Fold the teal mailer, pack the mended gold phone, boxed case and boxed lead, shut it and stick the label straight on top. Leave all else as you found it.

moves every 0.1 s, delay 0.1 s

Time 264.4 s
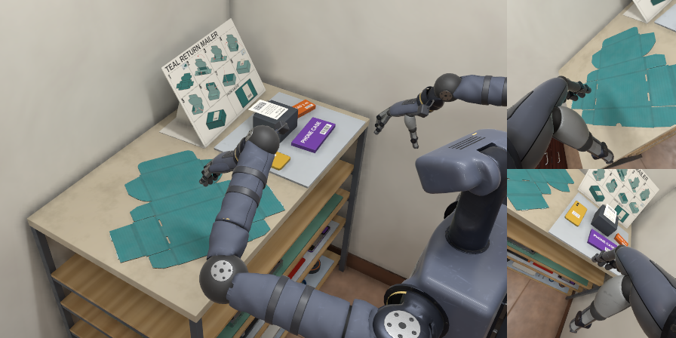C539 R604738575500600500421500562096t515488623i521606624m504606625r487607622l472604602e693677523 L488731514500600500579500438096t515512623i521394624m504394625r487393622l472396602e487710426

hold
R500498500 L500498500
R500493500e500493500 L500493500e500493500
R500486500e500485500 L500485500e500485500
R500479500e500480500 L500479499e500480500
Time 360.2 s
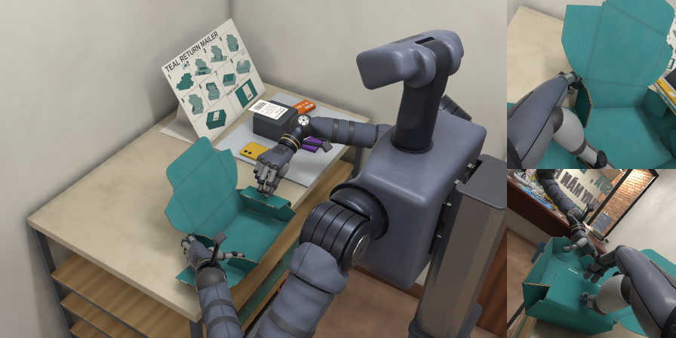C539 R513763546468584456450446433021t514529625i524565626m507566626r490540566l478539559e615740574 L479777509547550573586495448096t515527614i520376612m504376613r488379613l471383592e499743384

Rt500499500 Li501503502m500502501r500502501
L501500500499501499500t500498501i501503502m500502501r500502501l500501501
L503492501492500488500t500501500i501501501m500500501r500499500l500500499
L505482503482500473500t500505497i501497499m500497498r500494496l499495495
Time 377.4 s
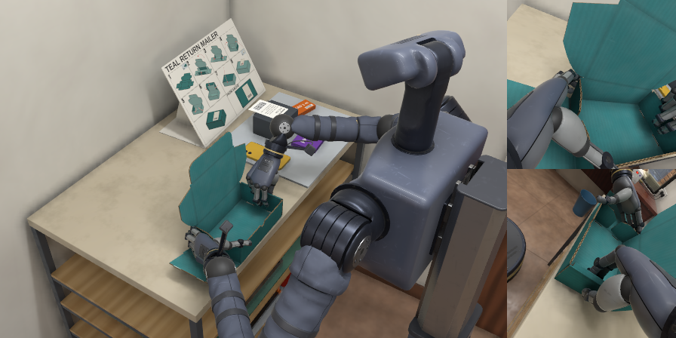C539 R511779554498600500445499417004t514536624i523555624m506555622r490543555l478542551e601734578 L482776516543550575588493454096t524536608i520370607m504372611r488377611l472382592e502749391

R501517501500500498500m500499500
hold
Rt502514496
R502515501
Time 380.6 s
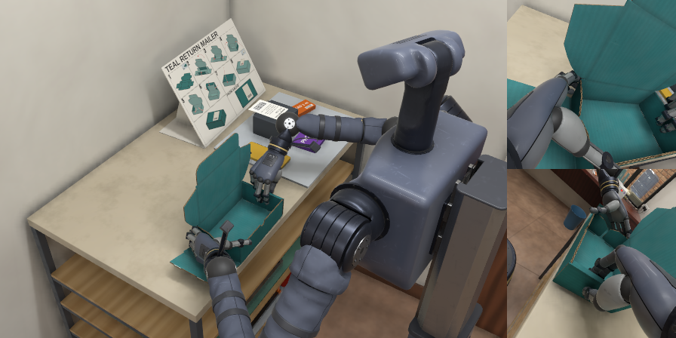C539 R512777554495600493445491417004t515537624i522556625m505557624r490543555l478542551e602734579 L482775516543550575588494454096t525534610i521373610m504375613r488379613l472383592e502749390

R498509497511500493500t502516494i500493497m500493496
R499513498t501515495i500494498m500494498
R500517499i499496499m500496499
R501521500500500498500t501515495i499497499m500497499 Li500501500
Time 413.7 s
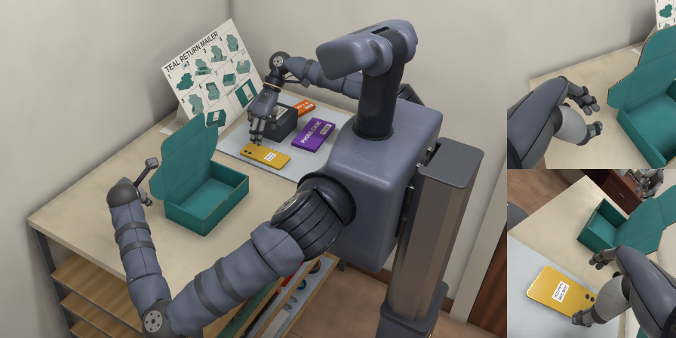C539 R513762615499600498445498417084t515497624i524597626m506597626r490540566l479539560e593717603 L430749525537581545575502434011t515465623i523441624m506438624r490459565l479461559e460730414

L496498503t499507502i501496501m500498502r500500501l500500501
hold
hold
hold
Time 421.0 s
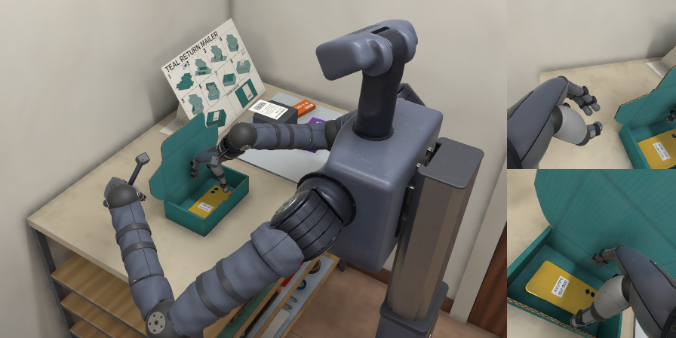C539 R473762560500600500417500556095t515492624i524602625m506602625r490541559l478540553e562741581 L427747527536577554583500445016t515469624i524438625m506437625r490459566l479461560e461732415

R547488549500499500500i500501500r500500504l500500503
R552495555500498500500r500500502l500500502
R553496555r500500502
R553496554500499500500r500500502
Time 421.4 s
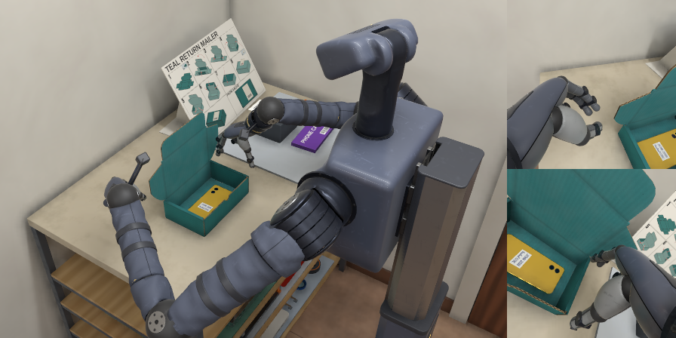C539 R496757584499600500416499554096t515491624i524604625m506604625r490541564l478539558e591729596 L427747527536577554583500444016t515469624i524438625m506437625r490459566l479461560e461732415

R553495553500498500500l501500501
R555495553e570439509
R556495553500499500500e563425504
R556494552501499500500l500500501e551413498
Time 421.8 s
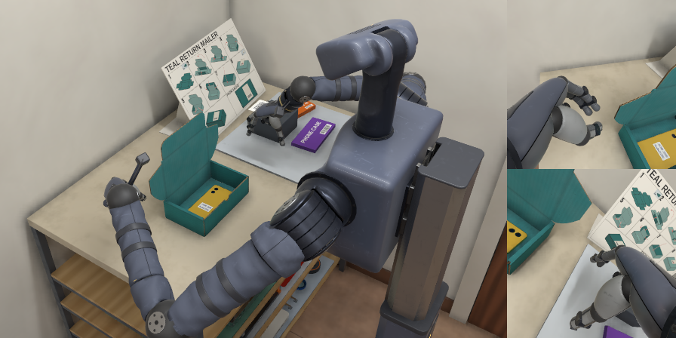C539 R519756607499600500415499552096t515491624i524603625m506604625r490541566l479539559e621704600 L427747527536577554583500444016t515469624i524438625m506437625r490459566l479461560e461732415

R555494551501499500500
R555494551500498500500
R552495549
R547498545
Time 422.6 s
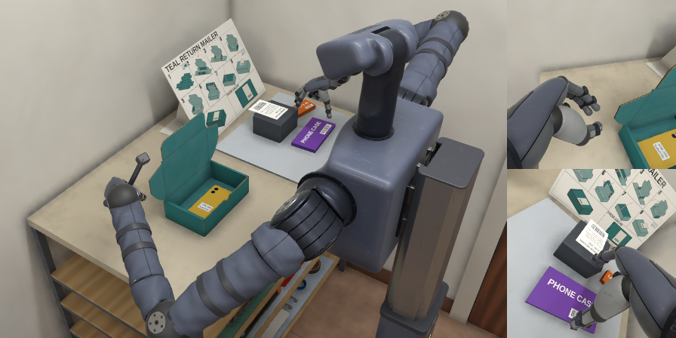C539 R553758640498600500413498550096t515491624i524603625m506604625r490541566l479539560e631665595 L427747527535577554583500445016t515469624i524438625m506437625r490459566l479461560e461732415

hold
hold
hold
R500516500
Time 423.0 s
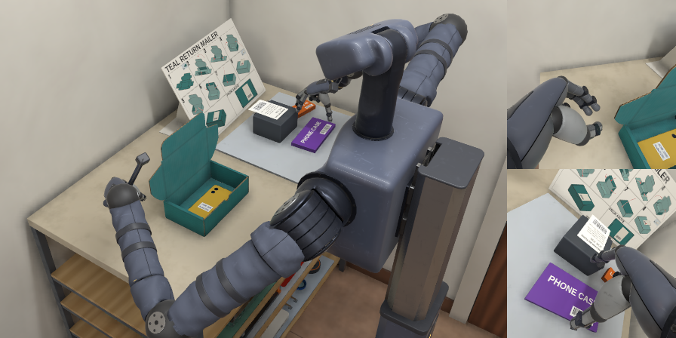C539 R554760640498600501413498550096t515491624i524603625m506604625r490541566l479539560e631667595 L427747527535577554583500445016t515469624i524438625m506437625r490459566l479461560e461732415

R500533500
R500540500500500500500
R500537500
R501531499
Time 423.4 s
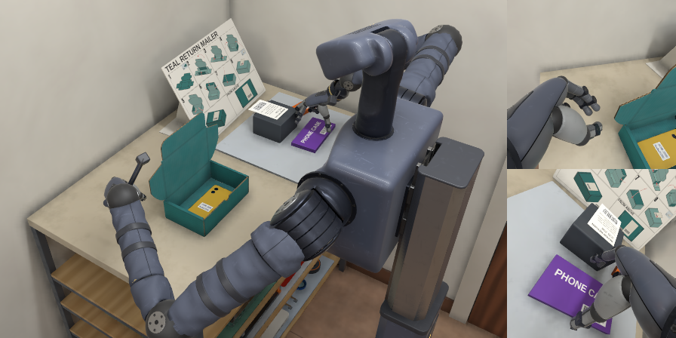C539 R554774640498600500413498550096t515491624i524603625m506604625r490541566l479539560e631676597 L427747527535577554583500445016t515469624i524438625m506437625r490459566l479461560e461732415

R501523499
R500512500
R500504501
hold
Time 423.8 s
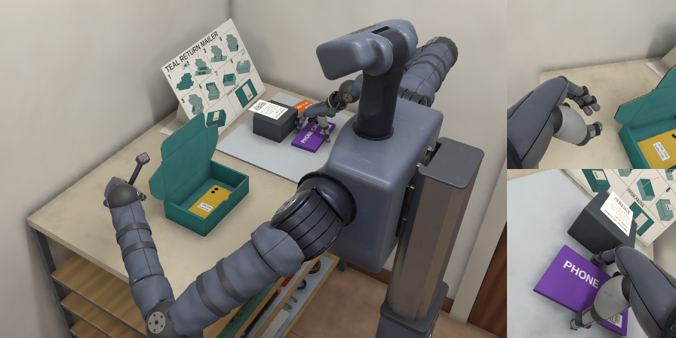C539 R554782640499600501413498550096t515491624i524603625m506604625r490541566l479539560e630685598 L427747527535577554583500445016t515469624i524438625m506437625r490459566l479461560e461732415

Rt500507500i500497500m500495500
Ri500496500m500494500
Rt500507500i500496500m500494500
Rt500507500i500495500m500494500
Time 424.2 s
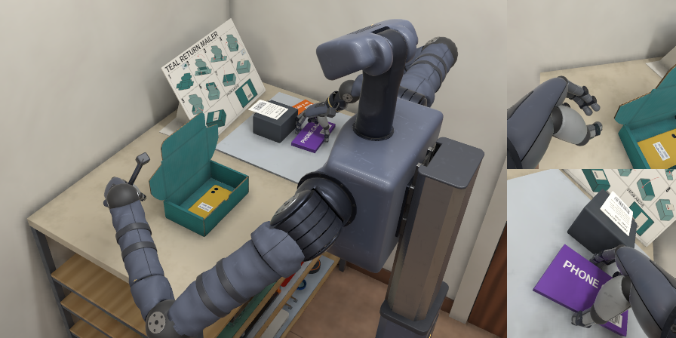C539 R554782640499600501413498550084t515498624i524598625m506598625r490541566l479539560e630685598 L427747527535577554583500445016t515469624i524438625m506437625r490459566l479461560e461732415

Rt500502500i500495500m500499500
Rt500507501i500498500m500497500
Rt500516501i500494501m500492500r500500498l500500498
Rt500526500i499490502m500488500r500500497
Rt501529499i499487502m500486500l501500497
Ri499486502m500485500r500500497
Rr500500497l501501498
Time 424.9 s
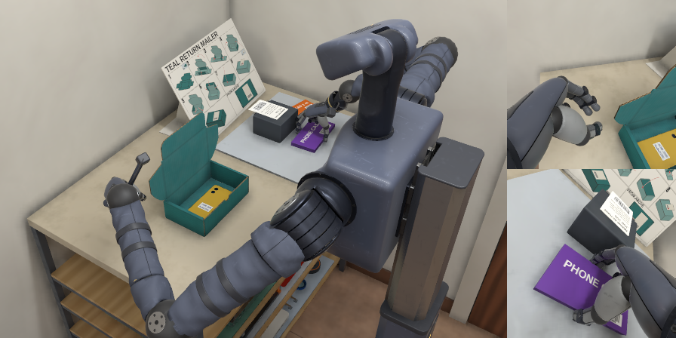C539 R554782640499600501413498550081t515501624i524597625m506597625r490541563l479539557e630685598 L427747527535577554583500445016t515469624i524438625m506437625r490459566l479461560e461732415

Rm500485500l501500498
Rr500500497l500500498
R500498500
R500491500r500501497l500500498
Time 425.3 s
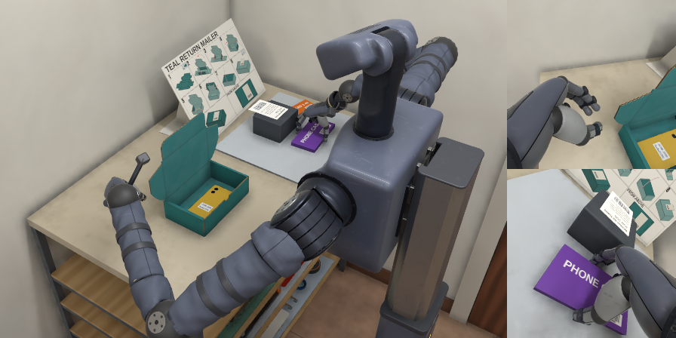C539 R554782640499600501413498550081t515501624i524597626m506597625r490540559l479540554e630685598 L427747527535577554583500445016t515469624i524438625m506437625r490459566l479461560e461732415

R501480499
R504462496r500501498l500501498
R506447492
R499444489
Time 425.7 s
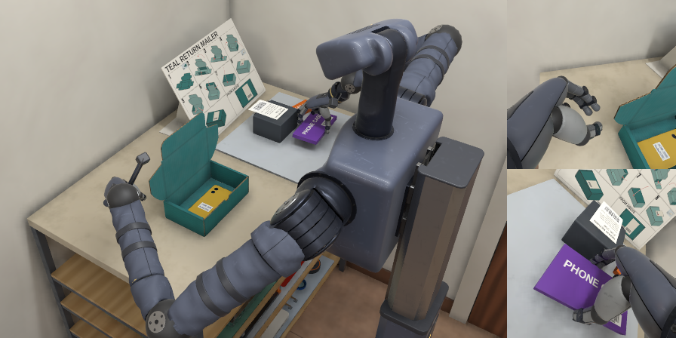C539 R555767639498600501413498550081t515501624i524597626m506597625r490541557l478541552e631669596 L427747527535577554583500445016t515469624i524438625m506437625r490459566l479461560e461732415

R488452486r499501499l500501499
R474470480
R464486473499501500500
R458495469
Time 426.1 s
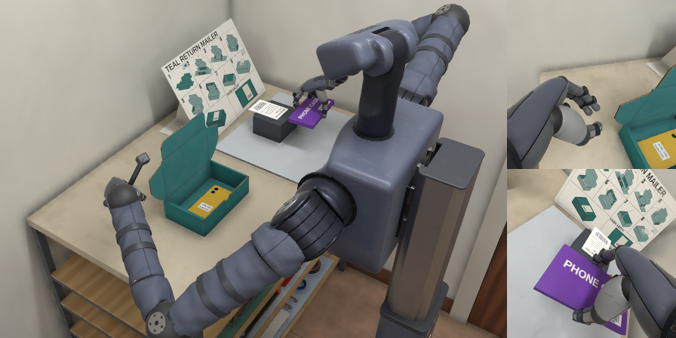C539 R546753630499600501414499550081t515501624i524597626m506597625r490542556l478542551e630662595 L427747527535577554583500445016t515469624i524438625m506437625r490459566l479461560e461732415

R454497466500501500500
R451498463500502500500
R449498461500502500500e479600509
R447499460500502500500e459598505
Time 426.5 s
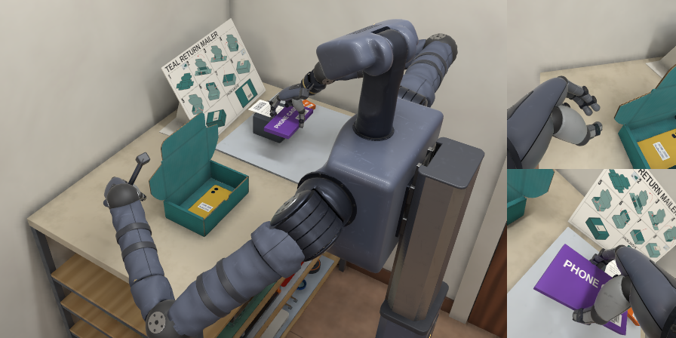C539 R528752616499600500415499552081t515501624i524597626m506597625r490542556l478542551e629683599 L427747527535577554583500445016t515469624i524438625m506437625r490459566l479461560e461732415

R444500455500501499500e441583502
R443502451500501499500e430567498
R445505446e428553492
R448508444500501500500e429542486
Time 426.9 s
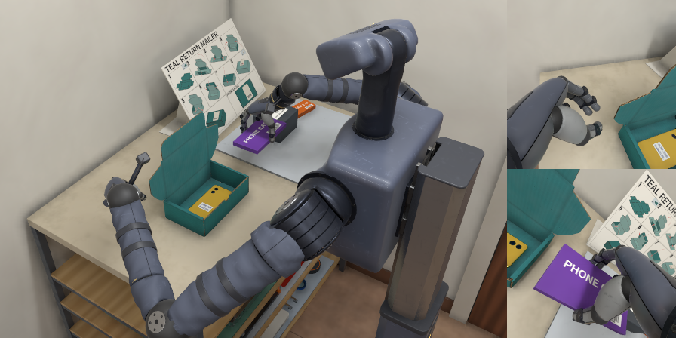C539 R501753594499600500416499554081t515501624i524597626m506597625r490542556l478542551e599725598 L427747527535577554583500445016t515469624i524438625m506437625r490459566l479461560e461732415

R450509443e430534480
R452511442500501500500e433528476
R454513443e438521472
R456514447500501500500
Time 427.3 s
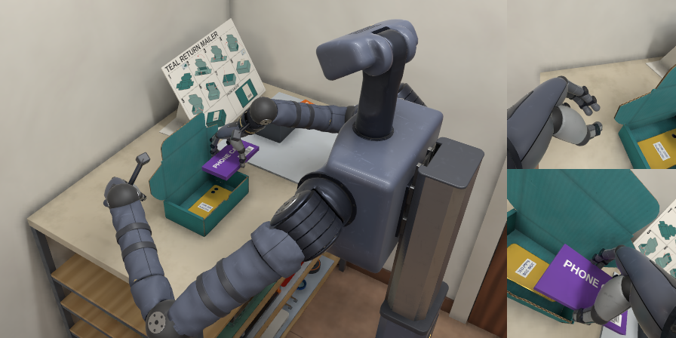C539 R483756572500600500417500555081t515501624i524597626m506597625r490542556l478542551e576735591 L427747527535577554583500445016t515469624i524438625m506437625r490459566l479461560e461732415

R466520461
R478530478
R489539492
R496545499t500525499i500487501m500486499r500501499
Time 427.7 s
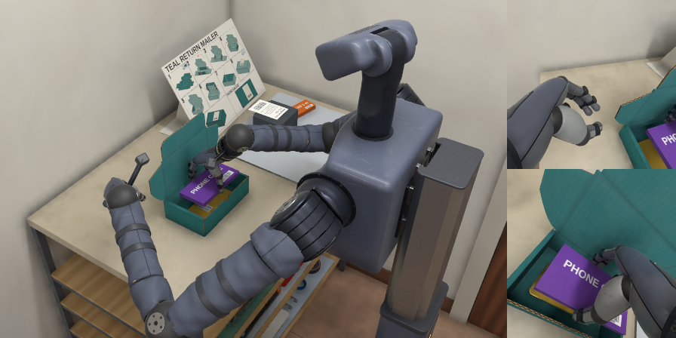C539 R469769557500600501417500556081t515501624i524597626m506597625r490542556l478542551e560743578 L427747527535577554583500445016t515469624i524438625m506437625r490459566l479461560e461732415

R500538501t500511501i500494501m500494500
R501522501t500499500i500501500m500501500r500499500
R501509500t500499500i500502500m500502500r500499500
R501502500500500500500t500498500i500503500m500503500
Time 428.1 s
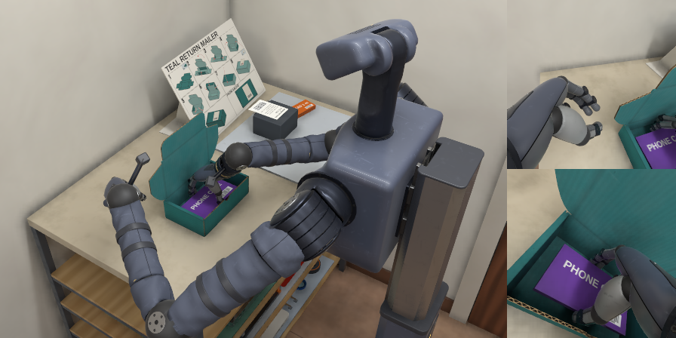C539 R469780558500600500417500556086t515498624i524599625m506599625r490542556l478542551e563746576 L427747527535577554583500445016t515469624i524438625m506437625r490459566l479461560e461732415

Rt500498500i500504500m500504500
Rt500493500i500504500m500505500r500500503l500499501
Rt500495500m500502500r500499503l501498505
Ri500498500m500499500r500499507l500499504
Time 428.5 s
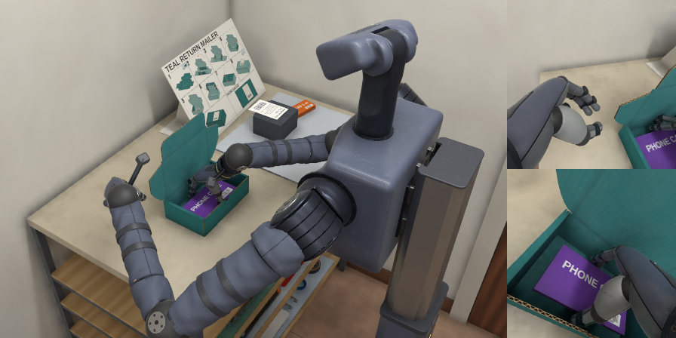C539 R469780558500600500417500556096t515492624i524603625m507603625r490541558l478540553e563746576 L427747527535577554583500445016t515469624i524438625m506437625r490459566l479461560e461732415

R500493501l500499503e498496504
R501471501r500499504l500500502e493490508
R505453503t500507500i500500499m500494500r500500504l501499504e491486512
R515451511500501500500t500513500i500495498m500488500
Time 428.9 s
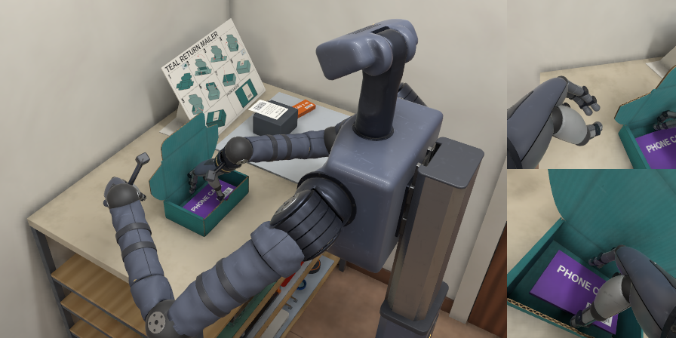C539 R470769558500600500417499556090t515494624i524596627m506600625r490540564l478539557e561742579 L427747527535577554583500445016t515469624i524438625m506437625r490459566l479461560e461732415

R527461522499502500500t500512500i500496498m500488500
R540478538499504500500t500509500i500496498m500490500
R549492551500505499500i500493499m500495500
R552497557500505499500i500495500m500497500e564481526
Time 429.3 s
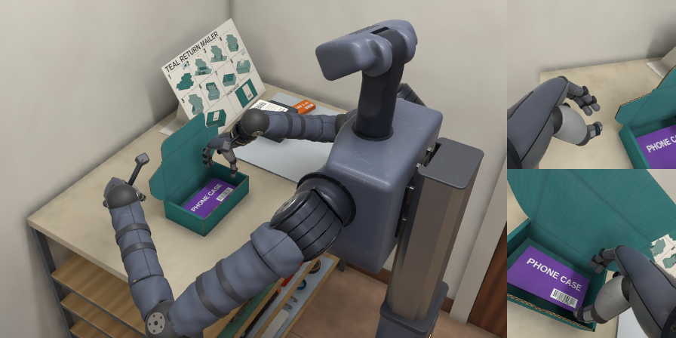C539 R485758573499600500420500560066t515507625i523590625m506587625r490541566l479539559e576737589 L427747527536577554583500444016t515469624i524438625m506437625r490459566l479461560e461732415

R550497557500505500500t500499500i501500500m500499500e566474524
R547497559501504500500t500506500i500499500m500496500r500500499
R544498561501504500500t499500500i500499500m500499500
R540499564500504500500t500506500i500495500m500497500l500500499
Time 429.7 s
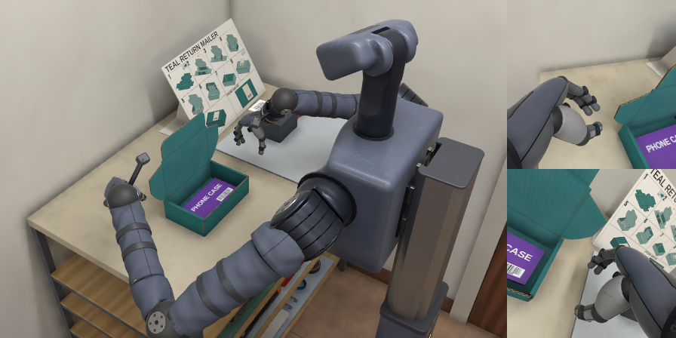C539 R506757599499600501424499565060t515510625i524587625m506584625r490541566l479539559e603725597 L427747527536577554583500444016t515469624i524438625m506437625r490459566l479461560e461732415

R538500566500504500500t500498500i500498500m500502500l500500501
R536499567500503500500l500500501
R535499567500503500500i500501500m500502500r500500501
R534500567501503500500
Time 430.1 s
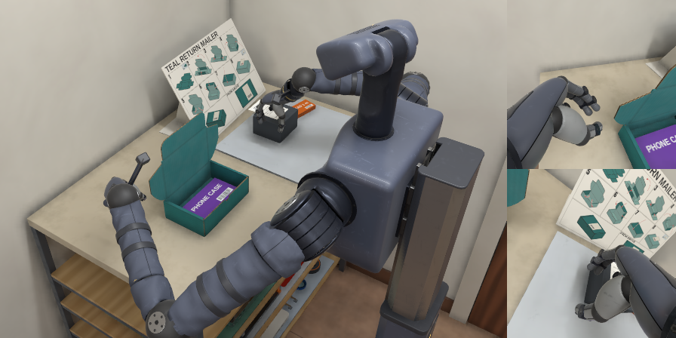C539 R519757624499600500427499568061t515509625i524585625m506585625r490541566l478539560e617712599 L427747527536577554583500445016t515469624i524438625m506437625r490459566l479461560e461732415

R534500567501503500500
R534500568500504500500
R535500568500504500500
R535500567501503501500
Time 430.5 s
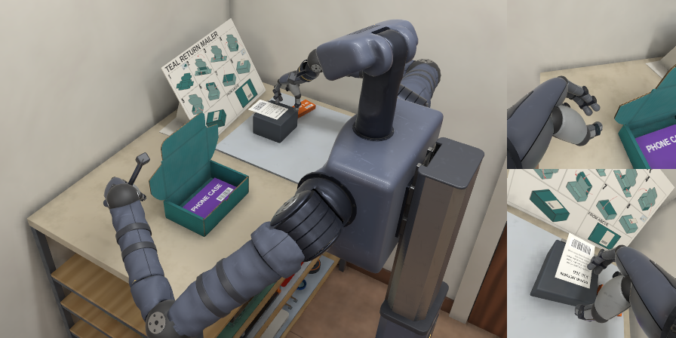C539 R536757658499600500431499572062t515508625i524585625m506585625r490540566l478539560e622703600 L427747527535577554583500445016t515469624i524438625m506437625r490459566l479461560e461732415

R532502563501503500500
R526509551501503500500
R518517536
R510521519
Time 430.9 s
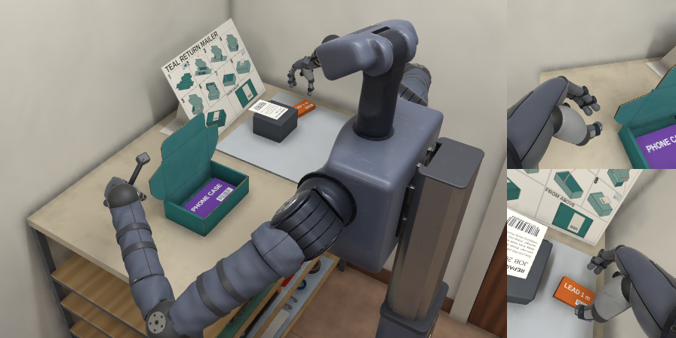C539 R547761680498600501434498575062t515508625i524585625m506585625r490540566l478539560e615708601 L427747527535577554583500445016t515469624i524438625m506437625r490459566l479461560e461732415

R503520506
R500512500
hold
hold
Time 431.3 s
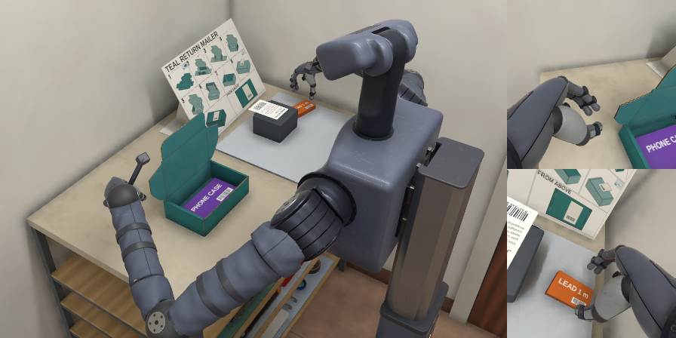C539 R548766682498600501434498575062t515508625i524585625m506585625r490540566l478539560e613711601 L427747527535577554583500445016t515469624i524438625m506437625r490459566l479461560e461732415

hold
R500522500
R500543500
R499543499
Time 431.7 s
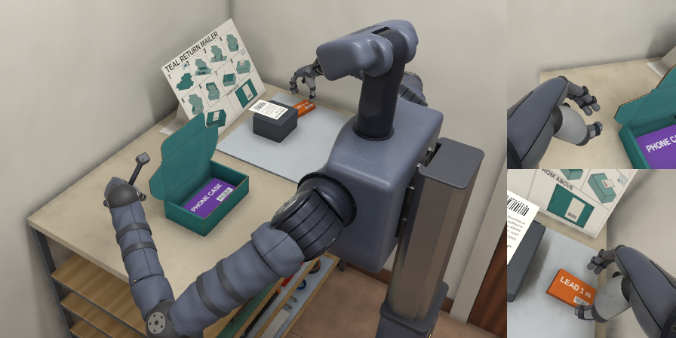C539 R548772682499600501434498575062t515508625i524585625m506585625r490540566l478539560e612713601 L427747527535577554583500445016t515469624i524438625m506437625r490459566l479461560e461732415

R499527500
R500513499
hold
hold
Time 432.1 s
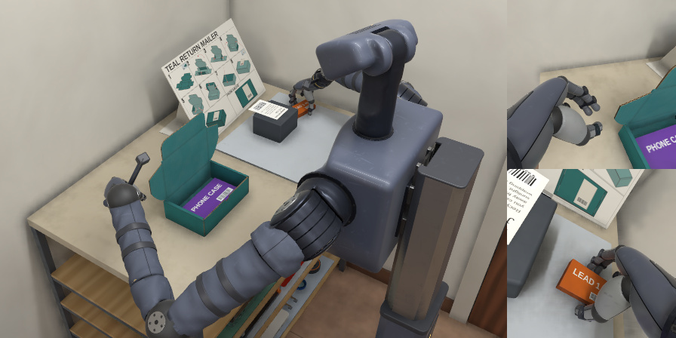C539 R548782682499600501434498575062t515509625i524585625m506585625r490540566l478539560e608719599 L427747527535577554583500445016t515469624i524438625m506437625r490459566l479461560e461732415

Rt500504500i500496500m500496500
Ri500495500m500495500
Ri500495500m500495500
Rt500504500i500495500m500495500
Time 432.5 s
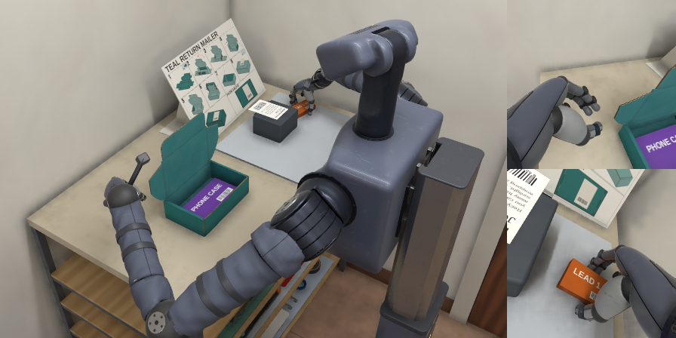C539 R548782682499600501434498575056t515510625i524581625m506581625r490540566l478539560e608719599 L427747527535577554583500445016t515469624i524438625m506437625r490459566l479461560e461732415

Rt500504500i500495500m500495500
Rt500504500i500495500m500495500
Rt500504500i500495500m500495500
Rt500501500i500499500m500499500
Rt501509499i499497499m500497499r500500498l501500498
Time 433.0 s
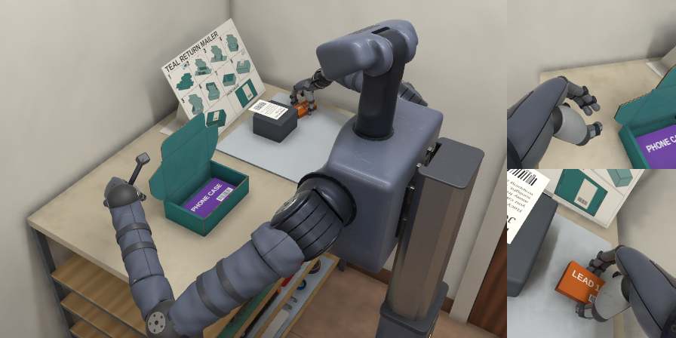C539 R548782682499600501434498575049t515511625i524576625m506576625r490541566l478539560e608719599 L427747527535577554583500445016t515469624i524438625m506437625r490459566l479461560e461732415

Rt501517498i499494499m500494498r500500497l501500497
Rt501522496i499491498m500491497r500500497
Rt501520497r500500497l501500497
Rt501522496i499489498m499489497r500500497
Rr500500497l501501497
Rr500500497
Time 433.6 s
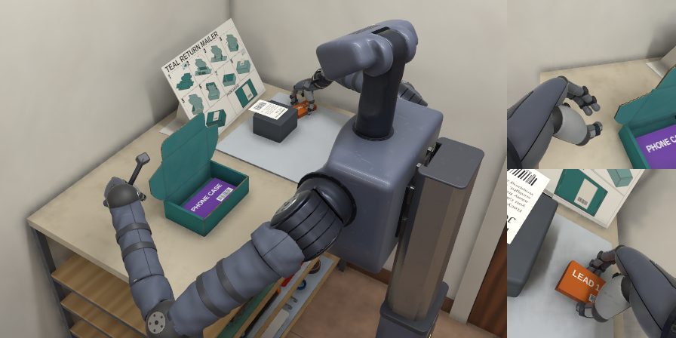C539 R548782682499600501434498575047t515514624i523575625m506575625r490540562l479539556e608719599 L427747527535577554583500445016t515469624i524438625m506437625r490459566l479461560e461732415

R500499501l500500498
R500491501r500501497l500500498e503492503
R500480500
R500460500
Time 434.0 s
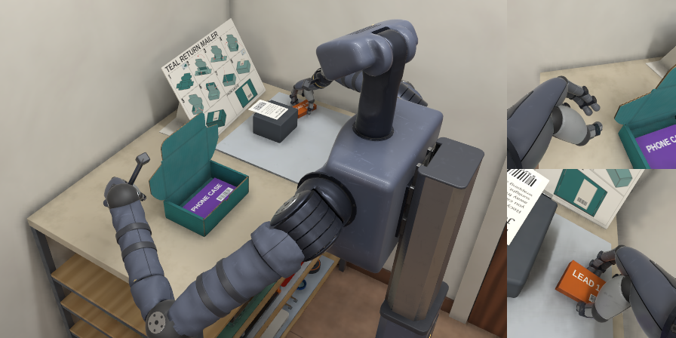C539 R548781682499600501434498575047t515514624i523575625m506575625r490540559l479539553e609718600 L427747527535577554583500445016t515469624i524438625m506437625r490459566l479461560e461732415

R500445498r500501498l500501499
R496442491
R489453480
R480471463499498500500r499501499l500501499
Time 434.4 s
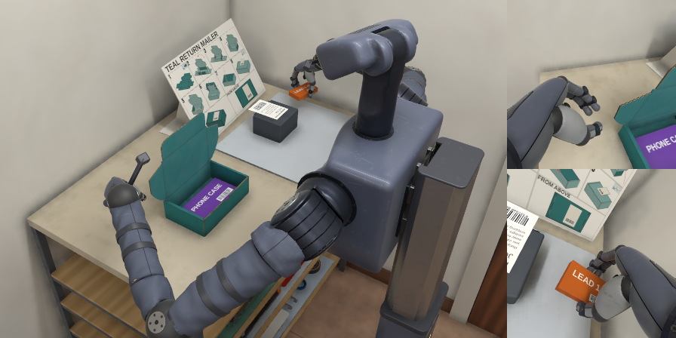C539 R546758679499600502434498575047t515514624i523575625m506575625r490542556l479541551e617706601 L427747527535577554583500445016t515469624i524438625m506437625r490459566l479461560e461732415

R472486447499496500500
R466495437499496500500
R464497433500496500500
R464498432499496500500
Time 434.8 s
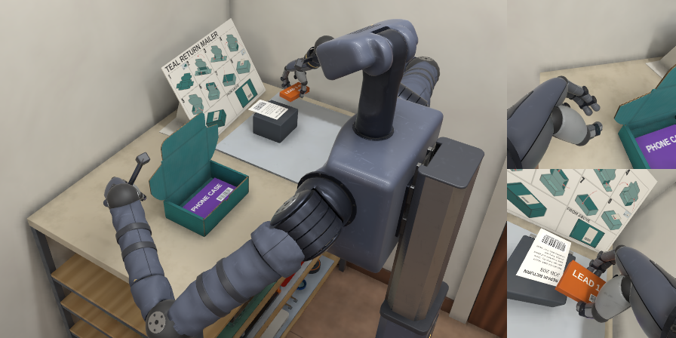C539 R536753660499600501431498572047t515514624i523575625m506575625r490542556l478541551e622701600 L427747527536577554583500444016t515469624i524438625m506437625r490459566l479461560e461732415

R464499433499496500500
R464500433499496500500
R464500433499496500500
R463499434499496500500
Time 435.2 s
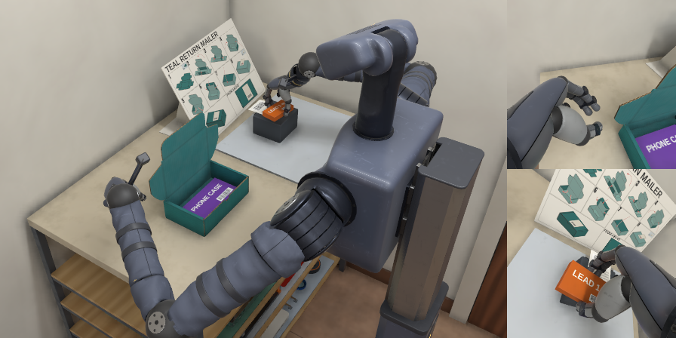C539 R521752630499600501427499568047t515514624i523575625m506575625r490542556l478541551e619706600 L427747527535577554583500445016t515469624i524438625m506437625r490459566l479461560e461732415

R462500434499496499500
R460503435500496499500e452535497
R458505437500496500500e446534493
R456508439499496500500e442533487
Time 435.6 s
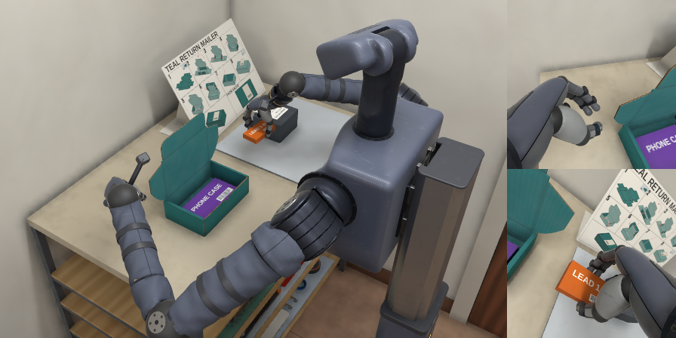C539 R505753602500600501423499564047t515514624i523575625m506575625r490542556l478541551e602722599 L427747527535577554583500445016t515469624i524438625m506437625r490459566l479461560e461732415

R454510440499496500500
R453511442499496500500
R454513443500496500500
R459517452500496500500
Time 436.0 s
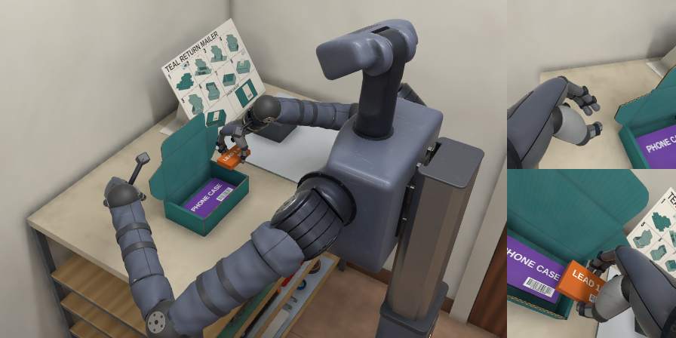C539 R485757576500600500419500559047t515514624i523575625m506575625r490542556l478541551e576735591 L427747527535577554583500445016t515469624i524438625m506437625r490459566l479461560e461732415

R467521464500497500500t500521497r500501500
R479525480
R490528493e497507492
R497527499e505506497
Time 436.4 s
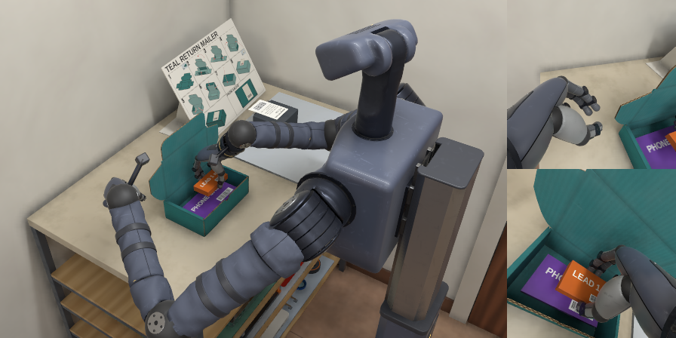C539 R471765559500600500417500556047t514514624i523575625m506575625r490543556l478541551e561741581 L427747527535577554583500445016t515469624i524438625m506437625r490459566l479461560e461732415

R500524501t501516498i500492499m500492498e507506497
R500518501t500506500i500497500m500497500
R500512500t500499500i500501500m500501500
Rt500498500i500502500m500502500
